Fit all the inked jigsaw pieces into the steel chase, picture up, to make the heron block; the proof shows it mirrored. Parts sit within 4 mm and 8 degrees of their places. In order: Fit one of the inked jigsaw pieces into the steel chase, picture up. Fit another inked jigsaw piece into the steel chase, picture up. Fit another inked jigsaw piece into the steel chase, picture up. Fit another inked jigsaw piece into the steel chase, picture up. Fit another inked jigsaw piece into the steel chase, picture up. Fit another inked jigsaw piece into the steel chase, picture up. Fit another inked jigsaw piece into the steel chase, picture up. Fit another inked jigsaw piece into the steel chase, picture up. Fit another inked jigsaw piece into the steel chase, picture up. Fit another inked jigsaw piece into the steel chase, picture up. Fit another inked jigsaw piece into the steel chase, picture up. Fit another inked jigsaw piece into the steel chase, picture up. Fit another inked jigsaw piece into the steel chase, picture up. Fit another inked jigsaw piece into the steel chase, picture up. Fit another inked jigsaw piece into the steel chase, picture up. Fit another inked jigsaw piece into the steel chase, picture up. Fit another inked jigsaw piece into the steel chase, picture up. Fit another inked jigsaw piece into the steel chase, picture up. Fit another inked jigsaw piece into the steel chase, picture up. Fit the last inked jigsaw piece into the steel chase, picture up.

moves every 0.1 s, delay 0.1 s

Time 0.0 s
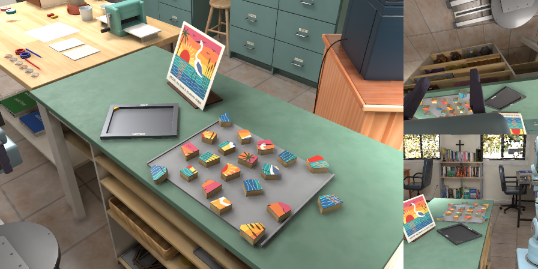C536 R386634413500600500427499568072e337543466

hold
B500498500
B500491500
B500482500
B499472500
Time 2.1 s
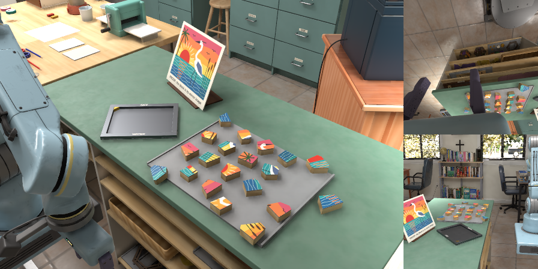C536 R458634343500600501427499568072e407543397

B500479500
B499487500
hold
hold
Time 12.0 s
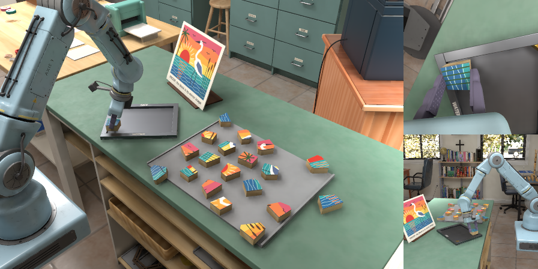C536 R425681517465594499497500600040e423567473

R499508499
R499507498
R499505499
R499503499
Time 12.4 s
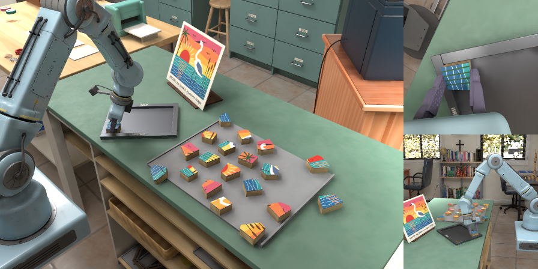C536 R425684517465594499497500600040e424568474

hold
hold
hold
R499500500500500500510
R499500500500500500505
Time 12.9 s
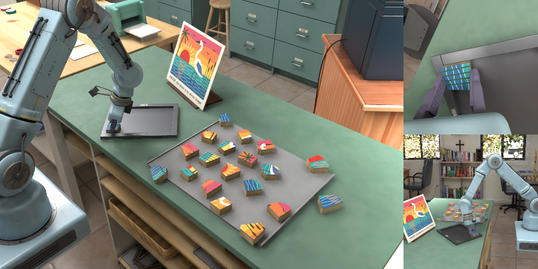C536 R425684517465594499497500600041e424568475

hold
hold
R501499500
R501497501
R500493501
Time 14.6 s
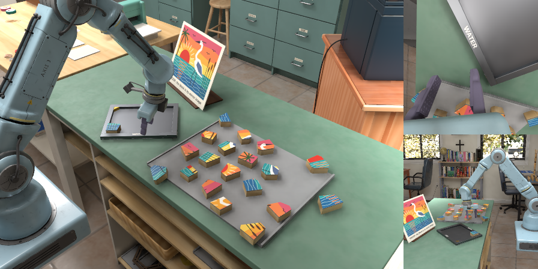C536 R465672497482598505528500596052e432562459

R557500472497512493500
R556500472497513494500
R556500472497513494500
R553502473497512494500
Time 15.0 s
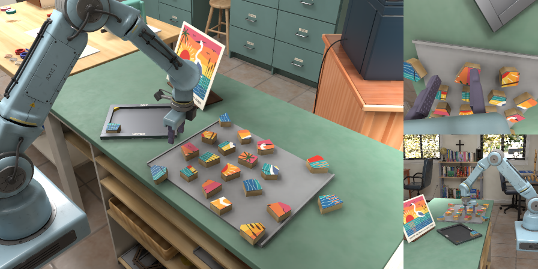C536 R494672483493600503548501588052e441566458

R547504477497510495500
R535507482497508496500
R520510490
R509511496500502499500
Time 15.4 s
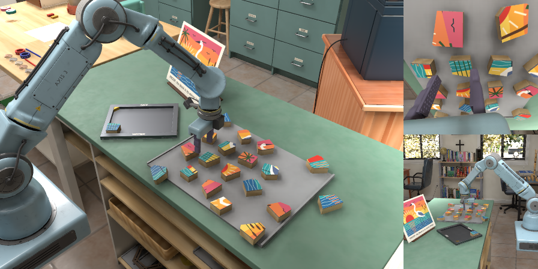C536 R509675476499600500558501582052e448573458

R503509499500501499500
R500506500
hold
hold
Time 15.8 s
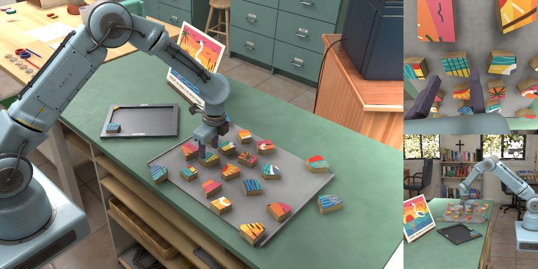C536 R510678475500600500559501581052e449574459

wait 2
R500504499500501500500
R500509498500502500500
R500512499
R500511500
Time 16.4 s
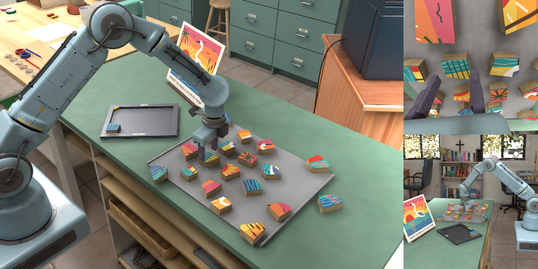C536 R510681475500600500560501580052e450576459

R499509499
R499506499500500500487
hold
R500501500
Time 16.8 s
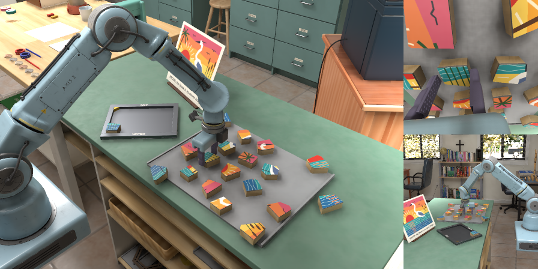C536 R510684475500600500560501580049e451577459

hold
hold
hold
R500500500501500500490
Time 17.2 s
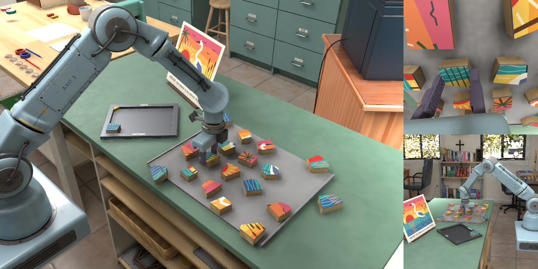C536 R510684474499600500560501580043e451577460

hold
R500500500500500500500
R500496500
R500490500
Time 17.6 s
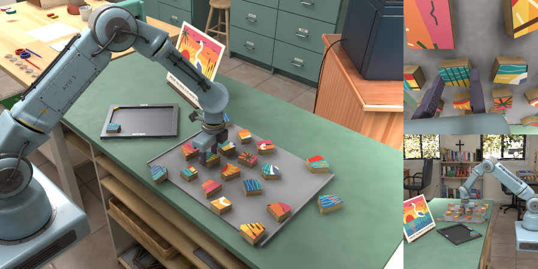C536 R510683474499600500560500580043e451577459

R500483500
R499479500
R496479502500497500500
R491483505500493500500
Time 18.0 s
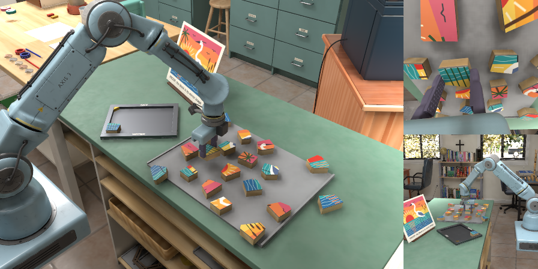C536 R509675475500600500559500581043e448572458

R479488512500485500500
R467493518500476500500
R457496524500469500500
R451499528500464500500
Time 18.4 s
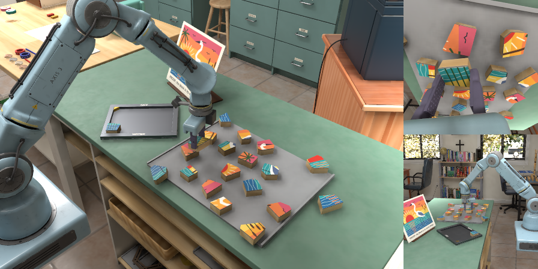C536 R496671482499600500528500596043e440565457

R449500528499463500500
R449500528499463500500
R448500529500463500500
R448500529500462500500
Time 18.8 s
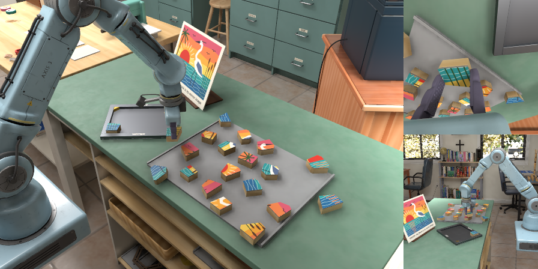C536 R473671494500600500472500596043e430560458

R448500528500462500500
R449500528500463500500
R450500528500463501500
R449500529500463501500
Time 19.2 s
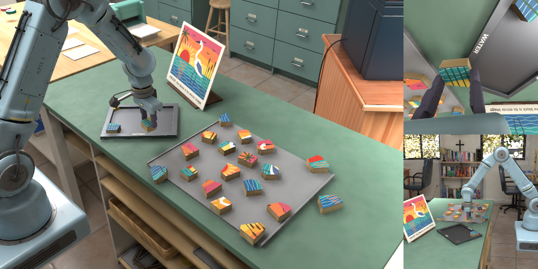C536 R450671507500600499424500565043e422558461

R449500529500463500500
R450500528501464500500
R455503525501468500500
R463506520500473500500
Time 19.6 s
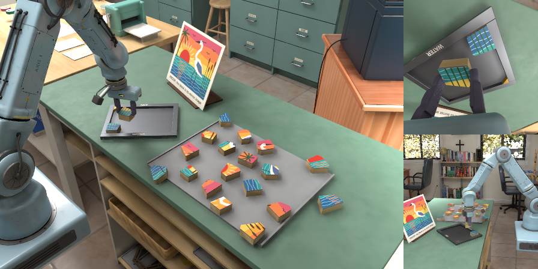C536 R428672519500600500401500516043e415558466

R475509514500482500500
R487510508500490500500
R495509503
R498507500
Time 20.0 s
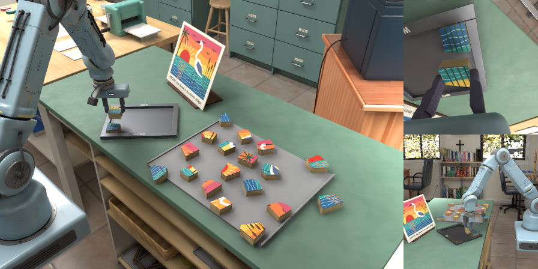C536 R421676523500600500400500496043e414561471

R500504499
hold
hold
hold
R501502500500501500500
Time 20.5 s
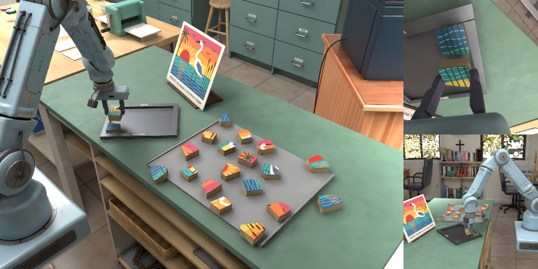C536 R421677522500600500400500497043e414562471

R501504500500502500500
R501508500
R500512500
R500514500
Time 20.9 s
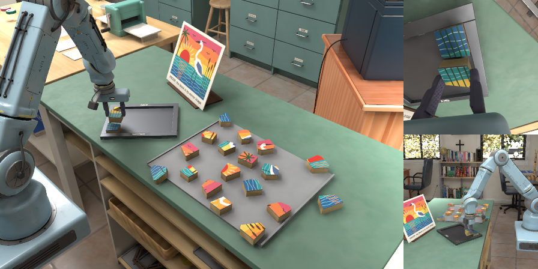C536 R421680522500600500400500499043e415563473

R499512499
R498509499
R498506499
R499503499
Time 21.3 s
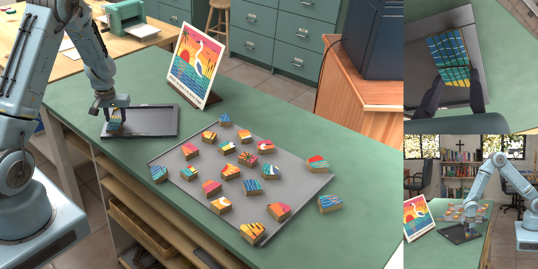C536 R420685522500600500400500499043e415566476

hold
hold
R500501500499501500510
R500501500500501500505
R500501500500500500500
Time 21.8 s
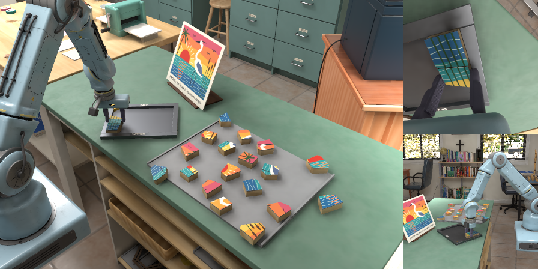C536 R420685522500600499400500499047e415566476

hold
R500499500
R500497500
R500493500
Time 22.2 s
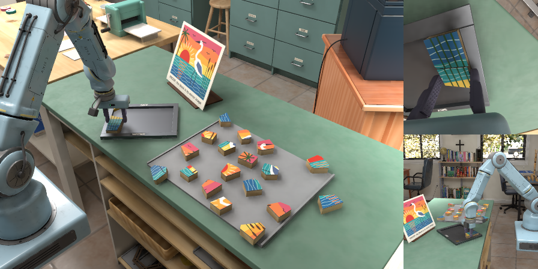C536 R420684522500600499400500499048e415565475

R499489500
R502485500500500500493
R507482500
R518481500500499500500
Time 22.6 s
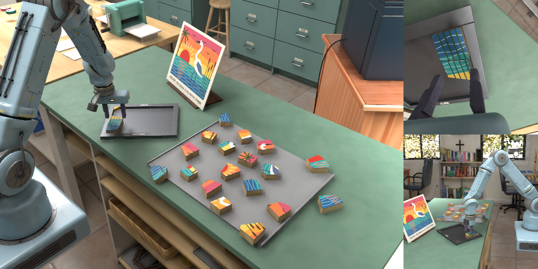C536 R422677522500600499400500499041e414562472

R533484500500498500500
R548488500500497500500
R558492500500497500500
R563495500500497500500
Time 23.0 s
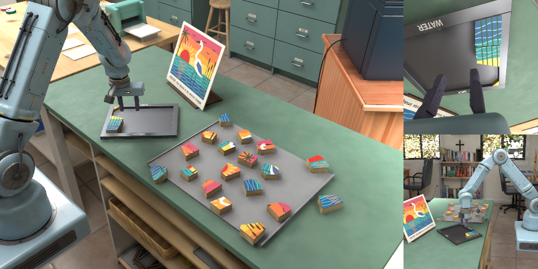C536 R441672522500600500400500495041e424563467

R564498500500496500500
R563499500500496500500
R564500499500497500500
R564500500500497500500
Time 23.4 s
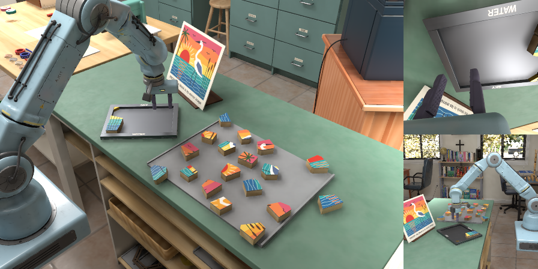C536 R469672522500600499401500490041e439570465

R564500500500497500500
R564500500500497500500
R563500500500497500500
R560502500500497500500
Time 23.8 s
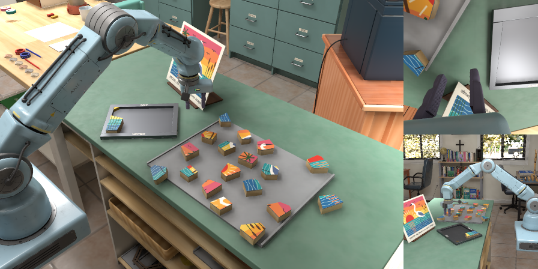C536 R498672523499600499401499485041e453583465

R552505500500497499500
R540507500500498499500
R523509501
R510510501
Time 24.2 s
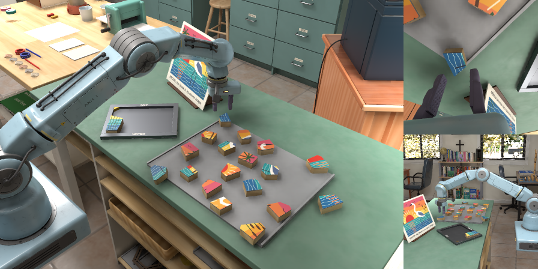C536 R515675523499600499402499482041e461597467

R504508501
R501505500
hold
hold
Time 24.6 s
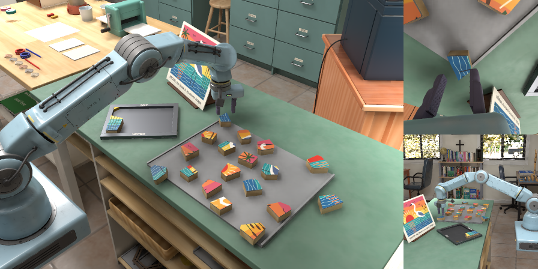C536 R516677523500600499402499482041e462599468

hold
R499507501
R499513501
R499515500
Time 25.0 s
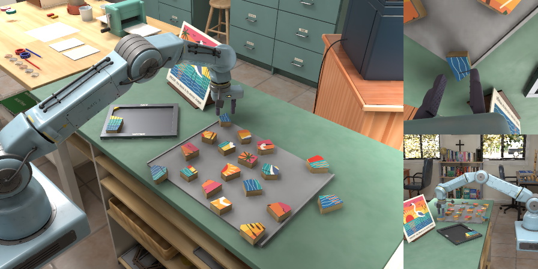C536 R516680523500600499402499482041e462600468

R500513500
R501510500
R502506500500500501487
R501502500
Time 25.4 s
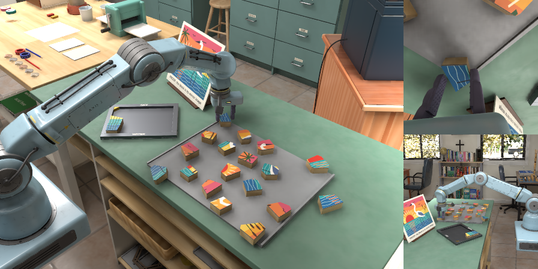C536 R516684523499600499402499482041e463603468

hold
hold
hold
hold
R500500500500500500492
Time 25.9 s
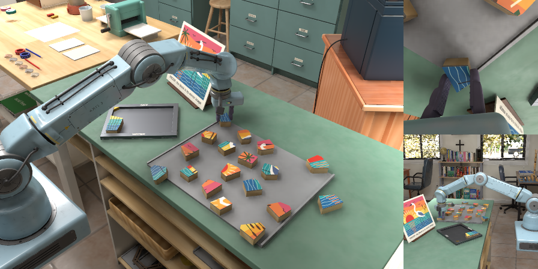C536 R516684523499600499402499482033e464603468

hold
hold
R499495500
R499490500
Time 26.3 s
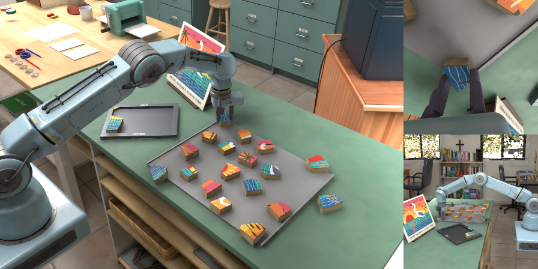C536 R516684523499600499402499482032e463603468

R500483500
R500478500
R496478500500503500500
R490482499500506500500
